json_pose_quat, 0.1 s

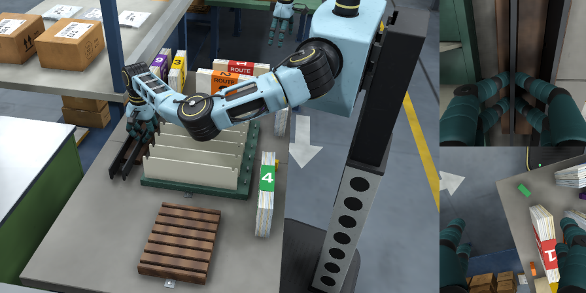R 312 -344 182, 0 0 -100, 0 100 0, 112, tips 19 -66 131, 19 66 131, -19 66 131, -19 -66 131. L 565 236 14, 0 0 -100, 97 26 0, 0, tips 19 8 130, 19 -8 131, -19 -8 130, -19 7 131. Base. Camera -83 1088 811, 32 -71 -62, -91 -42 2
{"right": {"position": [0.312, -0.344, 0.182], "rotation": [0.001, 0.000, -1.000, 0.000], "gripper": 0.112, "thumb": [0.019, -0.066, 0.131], "index": [0.019, 0.066, 0.131], "middle": [-0.019, 0.066, 0.131], "ring": [-0.019, -0.066, 0.131]}, "left": {"position": [0.565, 0.236, 0.014], "rotation": [0.000, -0.609, -0.793, 0.001], "gripper": 0.000, "thumb": [0.019, 0.008, 0.130], "index": [0.019, -0.008, 0.131], "middle": [-0.019, -0.008, 0.130], "ring": [-0.019, 0.007, 0.131]}, "base": [0.000, 0.000, 0.000]}

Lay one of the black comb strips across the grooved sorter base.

{"right": {"position": [0.312, -0.345, 0.182]}, "left": {"position": [0.565, 0.236, 0.027], "thumb": [0.019, -0.005, 0.123], "index": [0.019, 0.013, 0.118], "middle": [-0.019, 0.012, 0.119], "ring": [-0.019, -0.014, 0.118]}}
